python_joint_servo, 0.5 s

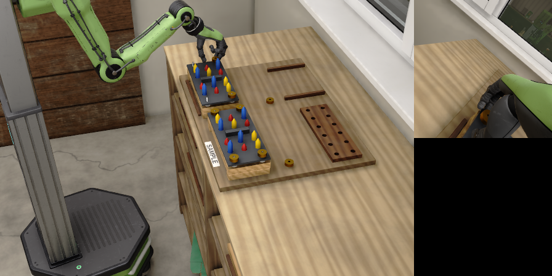R joints 12 0 108 -83 0, 535 -155 95, 0 0 -100, 100 0 0, 37, tips 15 22 124, 24 72 125, 7 76 126, -10 40 66. Torso joints 854. Base. Camera -205 -1736 1060, 33 73 -60, 90 -43 -4
arm.servo_j([0.215, 0.003, 1.890, -1.457, 0.004])
arm.gripper.move(0.037)
arm.move_thumb(0.015, 0.022, 0.124)
arm.move_index(0.024, 0.072, 0.125)
arm.move_middle(0.007, 0.076, 0.126)
arm.move_ring(-0.010, 0.040, 0.066)
torso.move(0.854)
base.move(0.000, 0.000, 0.000)

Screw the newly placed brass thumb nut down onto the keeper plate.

arm.servo_j([0.245, 0.037, 1.844, -1.448, 0.058])
arm.gripper.move(0.035)
arm.move_index(0.024, 0.071, 0.125)
arm.move_middle(0.005, 0.072, 0.125)
base.move(0.000, 0.000, -0.001)
